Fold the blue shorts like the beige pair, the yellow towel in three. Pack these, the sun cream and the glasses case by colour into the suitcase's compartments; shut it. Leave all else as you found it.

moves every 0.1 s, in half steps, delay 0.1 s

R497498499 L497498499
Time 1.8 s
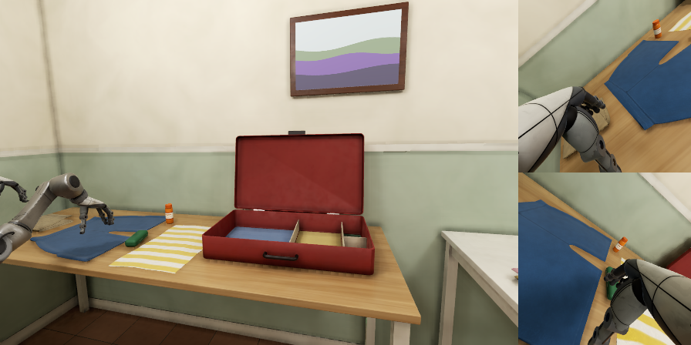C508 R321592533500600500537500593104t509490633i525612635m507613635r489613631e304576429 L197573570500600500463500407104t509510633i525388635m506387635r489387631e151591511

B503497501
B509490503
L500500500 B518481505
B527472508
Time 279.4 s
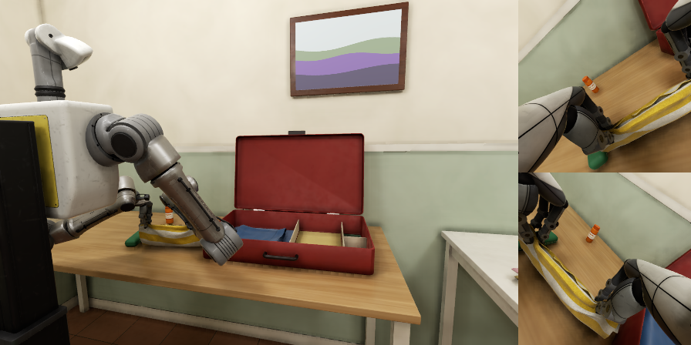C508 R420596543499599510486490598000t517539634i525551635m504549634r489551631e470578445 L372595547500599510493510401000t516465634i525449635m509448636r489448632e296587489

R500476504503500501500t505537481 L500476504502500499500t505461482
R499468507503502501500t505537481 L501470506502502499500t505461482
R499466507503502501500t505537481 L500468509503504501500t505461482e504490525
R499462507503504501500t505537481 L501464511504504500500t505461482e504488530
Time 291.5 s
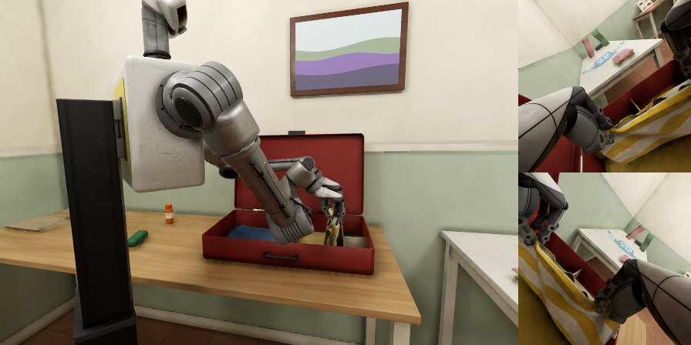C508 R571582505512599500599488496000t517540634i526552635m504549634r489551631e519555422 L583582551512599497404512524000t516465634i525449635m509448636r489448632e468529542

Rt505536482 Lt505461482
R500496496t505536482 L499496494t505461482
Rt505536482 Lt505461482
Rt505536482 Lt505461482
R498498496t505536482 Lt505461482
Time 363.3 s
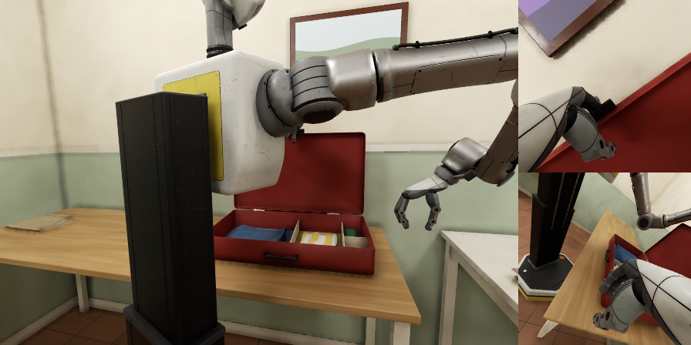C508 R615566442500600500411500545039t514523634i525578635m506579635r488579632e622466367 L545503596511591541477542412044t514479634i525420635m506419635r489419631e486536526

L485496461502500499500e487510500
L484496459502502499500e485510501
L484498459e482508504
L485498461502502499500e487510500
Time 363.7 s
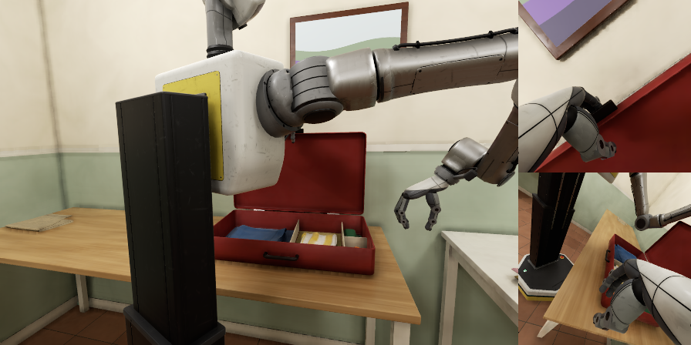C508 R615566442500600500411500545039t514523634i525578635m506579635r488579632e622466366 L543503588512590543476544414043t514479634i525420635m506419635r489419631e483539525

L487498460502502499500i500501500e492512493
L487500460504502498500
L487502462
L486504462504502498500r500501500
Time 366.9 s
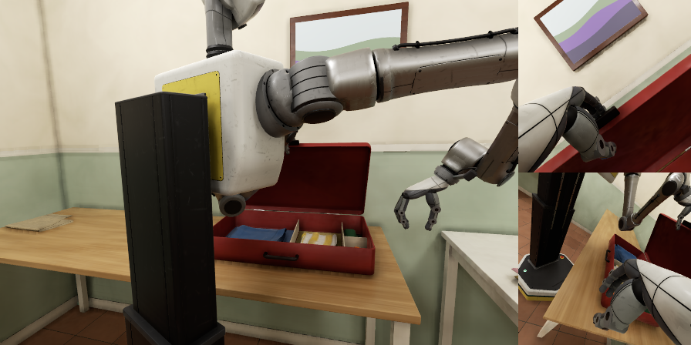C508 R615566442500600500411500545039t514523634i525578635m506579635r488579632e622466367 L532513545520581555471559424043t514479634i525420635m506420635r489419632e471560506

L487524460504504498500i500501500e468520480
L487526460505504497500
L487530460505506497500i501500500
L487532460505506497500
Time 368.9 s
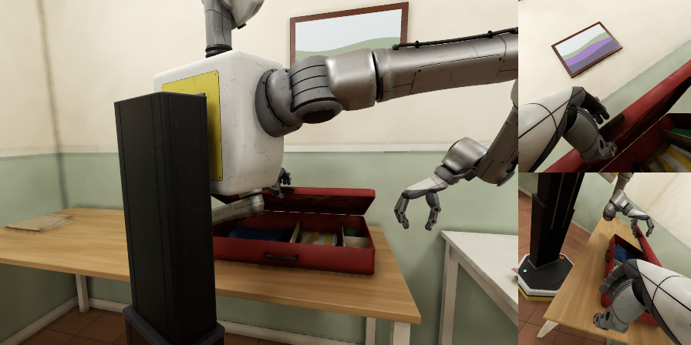C508 R615566442500600500411500545039t514523634i525578635m506579635r488579632e622466367 L523551508539566564465575444044t514480634i524420635m506420635r489419632e419573484

L493540481503504496500
L494538483504504498500
L493536486504504498500e481492507
L494532487
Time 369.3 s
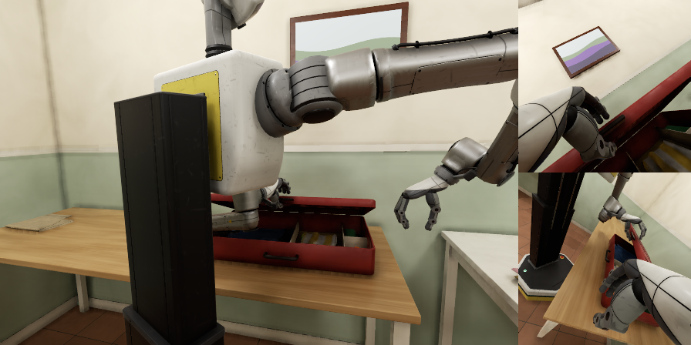C508 R615566442500600500411500545039t514523634i525578635m506579635r488579632e622466367 L522559505541564565465577446044t514480634i524420635m506420635r489419632e412571483

L493532490504504498500
L493530490
L493528490501502497500
L494524492501502497500t500499499
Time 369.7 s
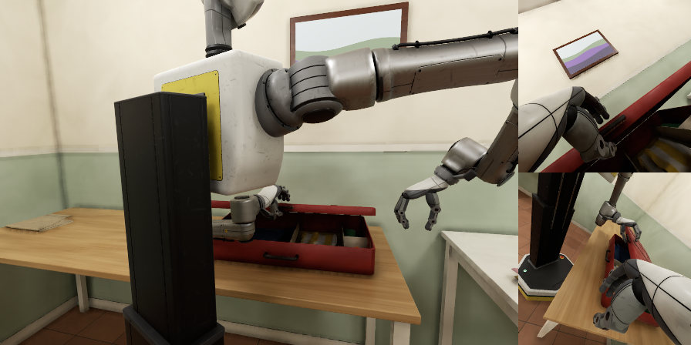C508 R615566442500600500411500545039t514523634i525578635m506579635r488579632e622466367 L522566502544562565465579449044t514480634i524420635m506420635r489419632e409570484

L495522494
L495518494502502499500
L497510495t500499500
hold
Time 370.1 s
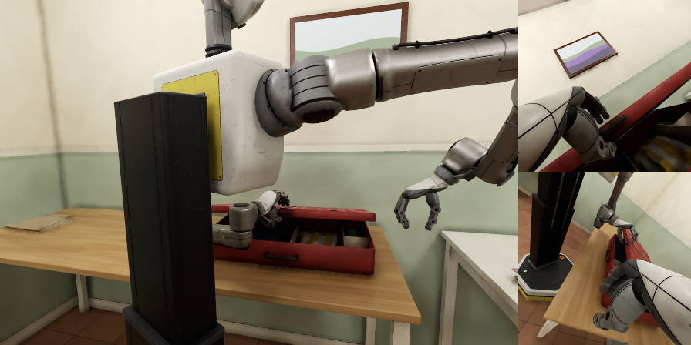C508 R615566442500600500411500545039t514523634i525578635m506579635r488579632e622466367 L521571501545560566465580451044t514479634i524420635m506420635r489419632e407570483

hold
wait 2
L496500497t500498500
L495502494501500497500
L495506489
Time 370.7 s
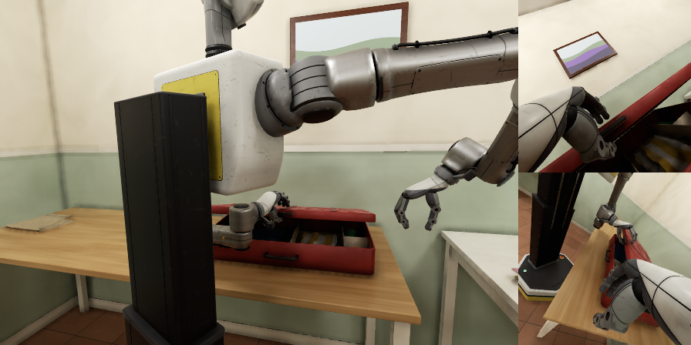C508 R615566442500600500411500545039t514523634i525578635m506579635r488579632e622466367 L521571500545560566465580451043t514479634i524420635m506420635r489419632e407570483

L495506489
L494506487502500499500
L493506486
L492508484502500499500
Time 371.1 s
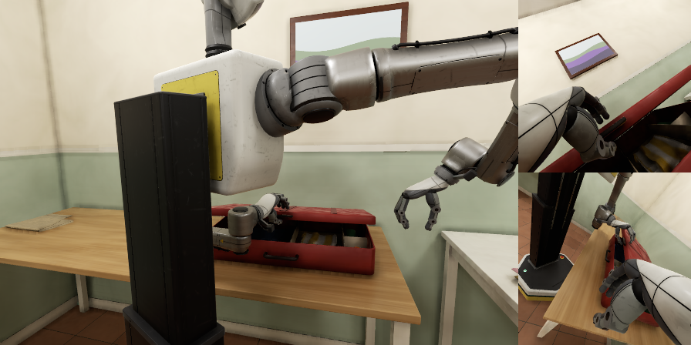C508 R615566442500600500411500545039t514523634i525578635m506579635r488579632e622466367 L521572498546559566466581452043t514479634i524420635m506420635r489419632e407570482

L493510486
L495514489502500499500e504502503
L496518493
L496522496502500499500
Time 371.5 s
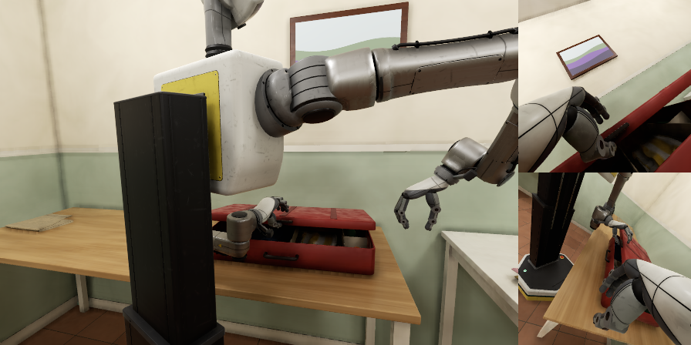C508 R615566442500600500411500545039t514523634i525578635m506579635r488579632e622466367 L520575495546558567467581453043t514479634i524420635m506420635r489419632e406570481

L496524496501500497500
L496524496t500500501
L496520496
L496520497500500500500
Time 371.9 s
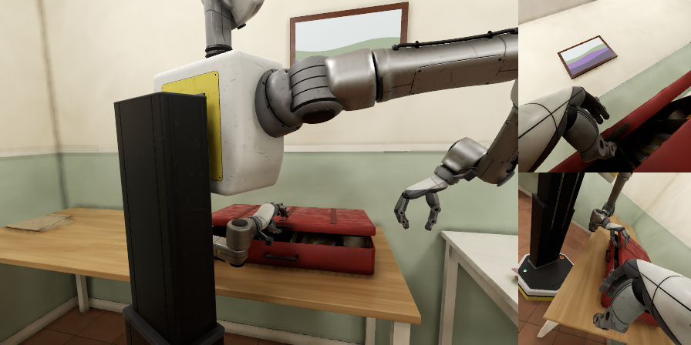C508 R615566442500600500411500545039t514523634i525578635m506579635r488579632e622466367 L520580494547557567468582453044t514480634i524420635m506420635r489419632e406570481

L496520497502500499500t500499500
L496518497
L496516497t500498499
L497516499
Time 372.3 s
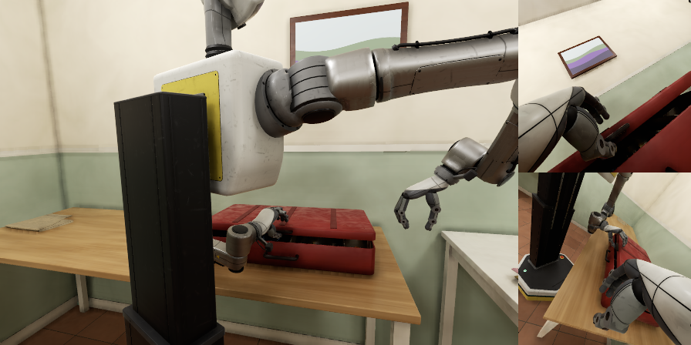C508 R615566442500600500411500545039t514523634i525578635m506579635r488579632e622466367 L519584494547556568468583454044t514480635i524420635m506420635r489419632e407570481

L497514499
L497510499
L497508499
hold
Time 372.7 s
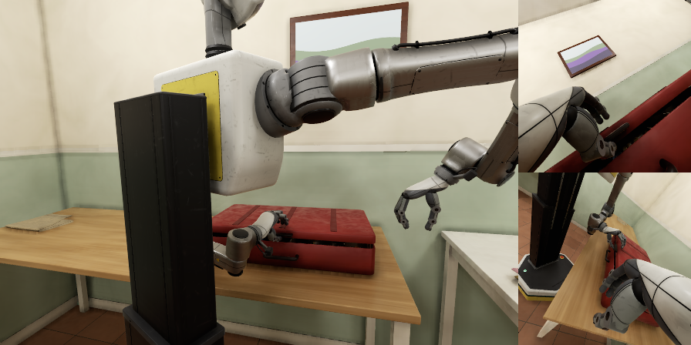C508 R615566442500600500411500545039t514523634i525578635m506579635r488579632e622466367 L519587494547556568468583454043t514479634i524420635m506420635r489419632e407570480

hold
hold
L496500500502500499500
L496504500
L497506499
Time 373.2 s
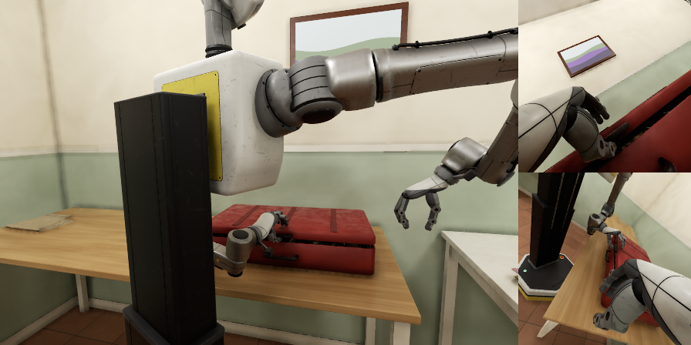C508 R615566442500600500411500545039t514523634i525578635m506579635r488579632e622466367 L519587494547556568468583454043t514479634i524420635m506420635r489419632e407570480

L497506499
L497506499
L497506499
L497506499
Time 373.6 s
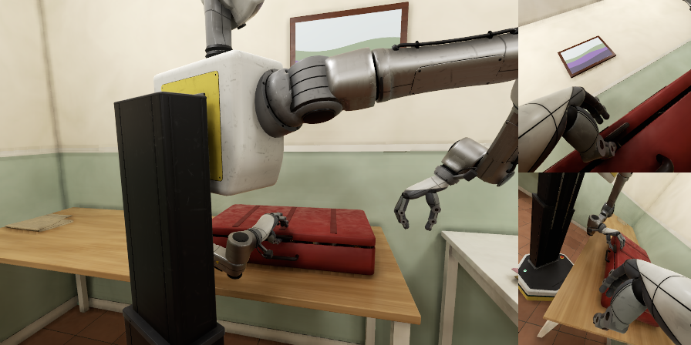C508 R615566442500600500411500545039t514523634i525578635m506579635r488579632e622466367 L519589494547555568468583455043t514479634i524420635m506420635r489419632e407570480

L497506499
L497508499
L497508499
L497508499
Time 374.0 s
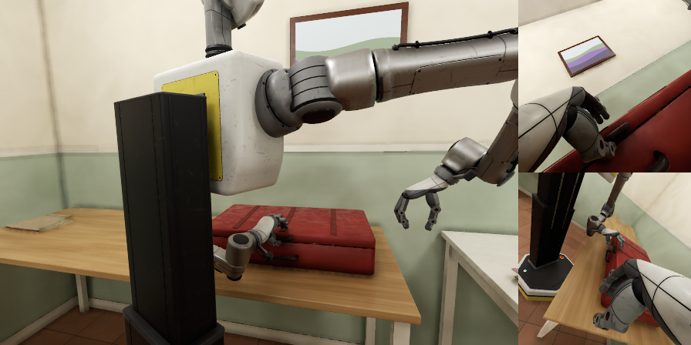C508 R615566442500600500411500545039t514523634i525578635m506579635r488579632e622466367 L519591494547555568468583455043t514479634i524420635m506420635r489419632e407571480

L498508501
L498508501t500501500
L497508499t500501500
L497508499
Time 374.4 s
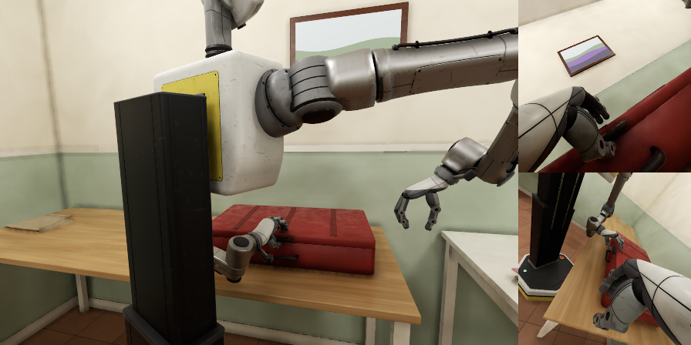C508 R615566442500600500411500545039t514523634i525578635m506579635r488579632e622466367 L519593494547555568468583455043t514478634i524420635m506420635r489419632e408571480

L496508500
L496506500
L497506499
L497506499
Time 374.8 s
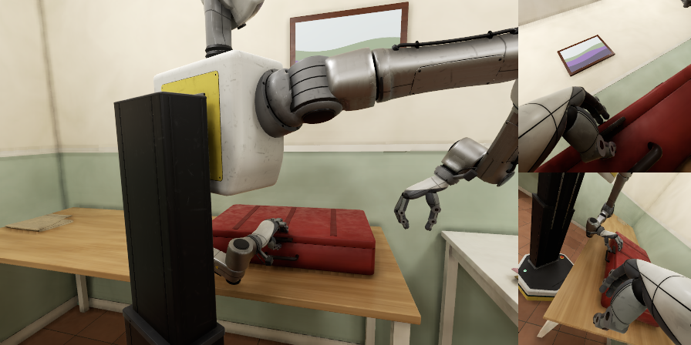C508 R615566442500600500411500545039t514523634i525578635m506579635r488579632e622466367 L519594494547555568468583455043t514479634i524420635m506420635r489419632e408571480

L497506499
L497506499
Lm500501500
Li501502500
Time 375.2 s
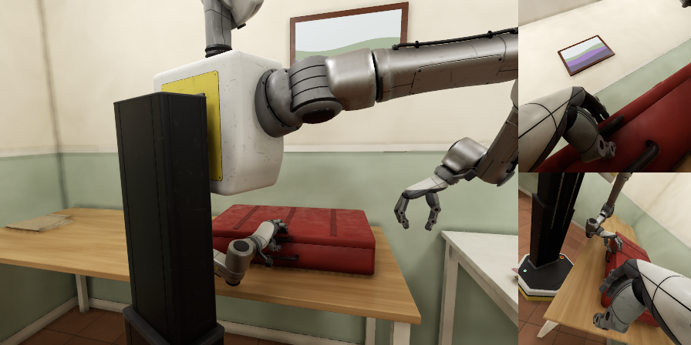C508 R615566442500600500411500545039t514523634i525578635m506579635r488579632e622466367 L519595493547555569468583455045t514479634i525418635m506418635r489419632e408571479

Lm500503500
Li500503500
L498500501
L497496499498500501500i500504500m500504500r500499500
L496492497
L496492496498502501500
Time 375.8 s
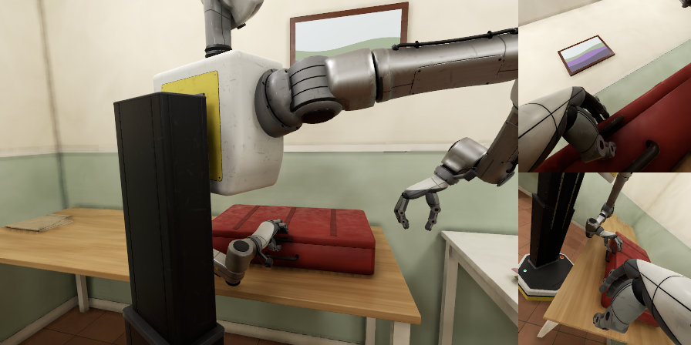C508 R615566442500600500411500545039t514523634i525578635m506579635r488579632e622466367 L519595493547555569468583455044t514479634i525419636m506418636r489419632e408571479

L493492495
L493494495i500499500m500500499r500501500
L493496495504502498500m500499500
L495498494507502496500m500498500
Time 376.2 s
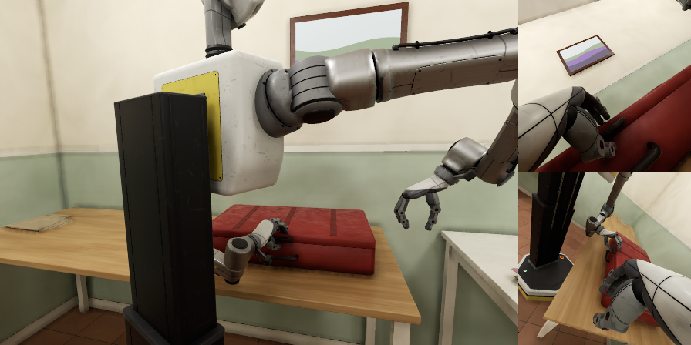C508 R615566442500600500411500545039t514523634i525578635m506579635r488579632e622466367 L518594492548556568468583454042t514479634i525421636m506421635r489418632e407571479

L493498495511504495500
L492500493512504492500
L492502493516506492500e508498521
L493500495520506490500
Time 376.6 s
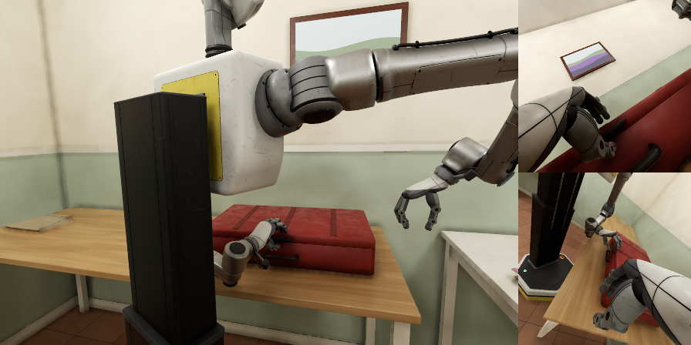C508 R615566442500600500411500545039t514523634i525578635m506579635r488579632e622466367 L518593491551550570470587460043t514479634i525420636m506419635r489419632e407570481

L493502495523508488500
L493504495525508487500
L492504493529510486500
L493504495530510485500
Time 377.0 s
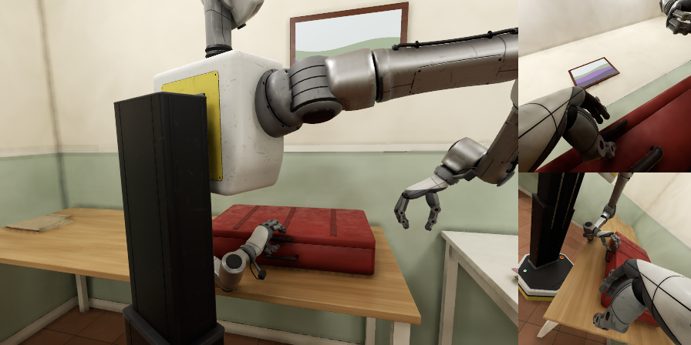C508 R615566442500600500411500545039t514523634i525578635m506579635r488579632e622466367 L517593490558534574475594476044t514479634i525420636m506419635r489419632e409570485

L497500499500500500500
hold
hold
hold
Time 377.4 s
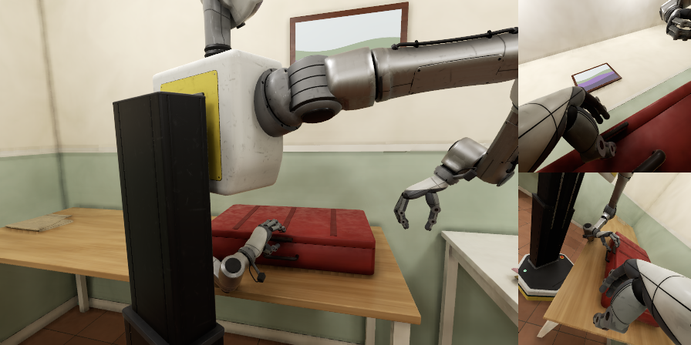C508 R615566442500600500411500545039t514523634i525578635m506579635r488579632e622466367 L517592489560530574477595479044t514479634i525420636m506419635r489419632e410570485

hold
L498496501500500500500
L498490501
L499482498
L496480497
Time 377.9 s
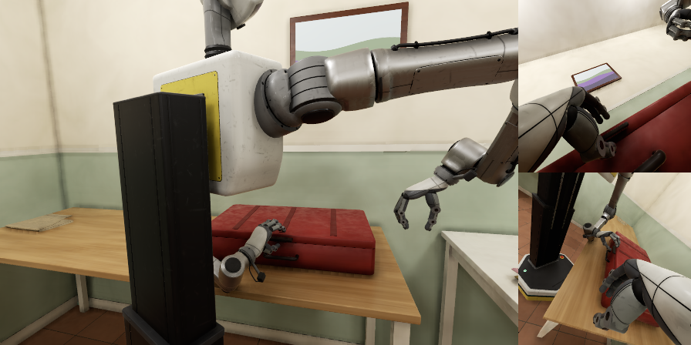C508 R615566442500600500411500545039t514523634i525578635m506579635r488579632e622467367 L517592489560530574477595480044t514479634i525420636m506419635r489419632e410570486

L495488498
hold
hold
Lt500498500
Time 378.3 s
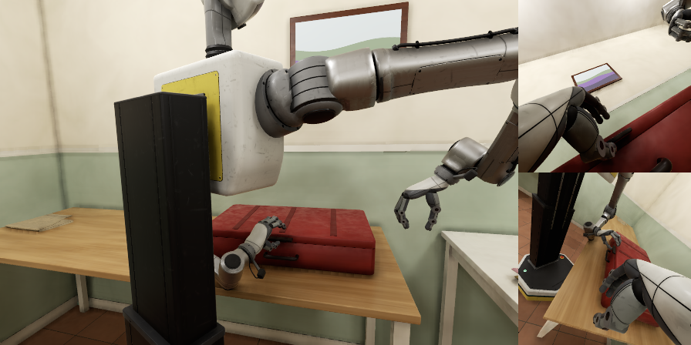C508 R615566442500600500411500545039t514523634i525578635m506579635r488579632e622466367 L517589489560531574477595479045t513481634i525420636m506419635r489419632e409570486

Rt500499500i500501500m500501500r500501500 Lt500499500i500498500m500499500r500498500
Rt499496500i500504500m500504500r500504500 L495496498504502498500t499503500i500495500m500495500r500495500
Rt499493500i500508500m500508500r500507500 L491494496507504496500t499508500i500492500m500492500r500491500
Rt498490500i500510500m500510500r500510500 L487492493511506495500t498512500i500490500m500490500r500490500
Rt498489500i500511500m500511500r500511500 L487492491511508495500t498512500i500489500m500489500r500489500
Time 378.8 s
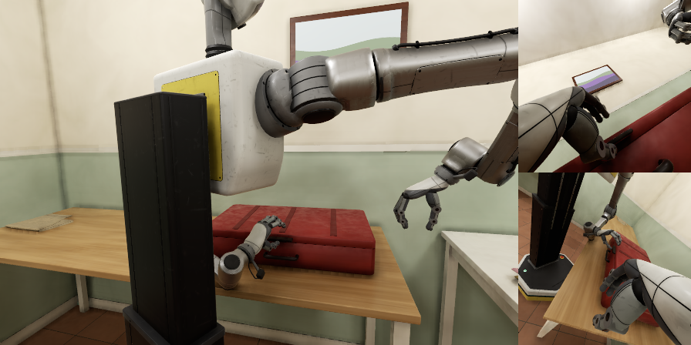C508 R615566442500600500411500545047t513519634i525583635m506583635r488583632e622466367 L516589489561528574478596482053t513484634i525415636m506414635r489414632e409569487

R497498499t498489500i500511500m500510500r500511500 L487490491513510494500t498510500i500489500m500489500r500489500
Rt498489499i500510500m500511500r500511500 L485490492513510494500t499509500i500489500m500489500r500489500
Rt498489499i500510500m500511500r500510500 L485488492513510494500t499509500i500489500m500489500r500489500
R496496497500502500500t498489500i500510500m500511500r500510500 L482488491512510492500t498510500i500490500m500489500r500490500
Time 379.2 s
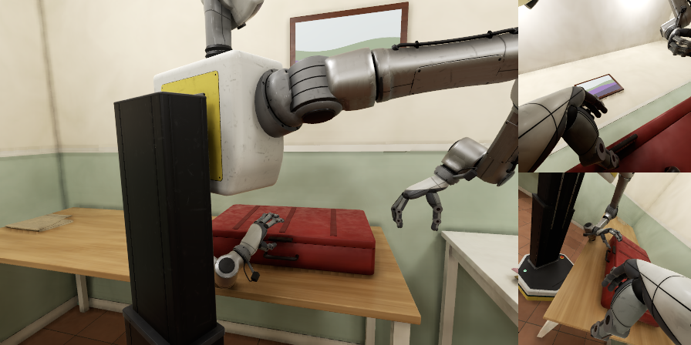C508 R615566442500600500411500545071t511507635i525595636m506595636r488596632e622466367 L514587487566520572481598490078t511496634i525402636m506402635r489401632e408568490

Rt498489500m500510500r500510499 L480486492513510491500t499509499i499494500m500490500r500491499
R498496496t499492499i499506500m500509500r500509499 L478484491514512493500i499495499m500494500
R498496496500502500500i500505500 L477482494513512496500
Ri500504499 L478482496513512494500r500499500
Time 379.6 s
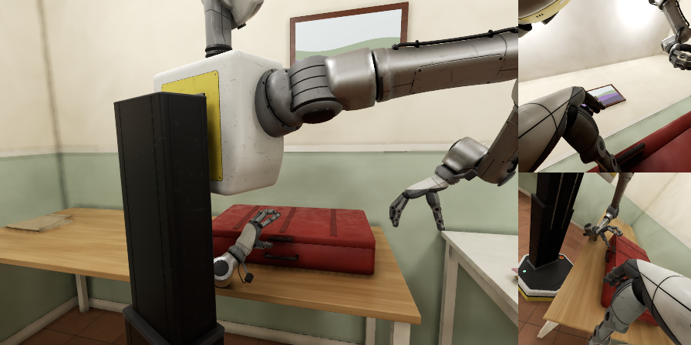C508 R615565441500600500411500546101t509492634i525608636m506610636r488610631e621466366 L511583485573509568486599502104t509510633i525389635m507388636r488388631e406566495

R496496497500502500500 L478480496511510495500
R497496495500504500500 L477480494511512495500
R496496493 L475478495509512496500
R497494495500504500500 L474478497509512496500
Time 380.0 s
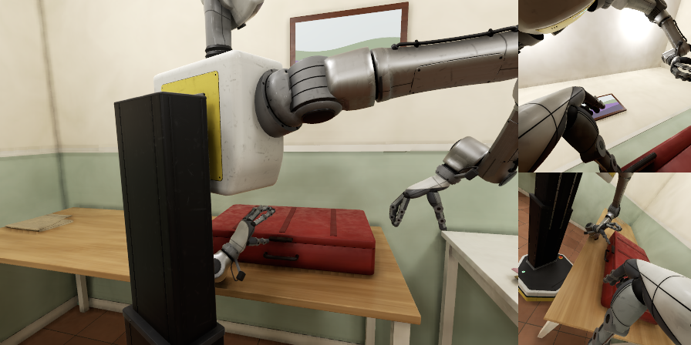C508 R615565441500600500412500547104t509490633i525608636m506613636r488613631e621466365 L507580484577503563489599509104t509510633i524388635m507387636r488387631e404562500

R497494495 L473476500507510496500
R497494495499504498500 L471478501505510497500
R496494493499504498500 L471476501505510497500
R498494492500504500500 L472476503504508498500
